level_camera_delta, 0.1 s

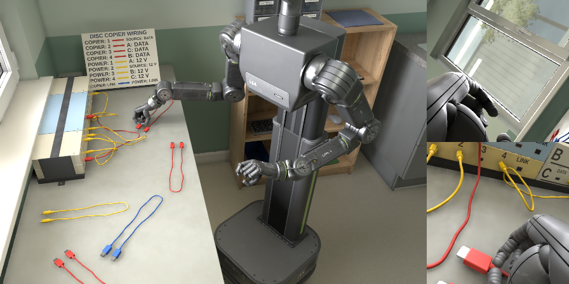R -317 979 1370, -13 94 -32, -93 0 37, 0, tips 14 30 91, 16 44 92, 6 37 59, -8 34 53, -18 33 48. L 91 850 890, -80 50 -33, 54 84 -6, 13, tips 14 -22 91, 14 -57 91, 5 -37 62, -9 -34 56, -18 -33 50. Base. Camera 1783, 0 62 79, 100 -1 0

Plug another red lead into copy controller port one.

R500484500t501508497i501493495m500500498r500500498l500500498 L500500500500500500501t500501500i499500500m500500499r500500500l500500500 B500500500
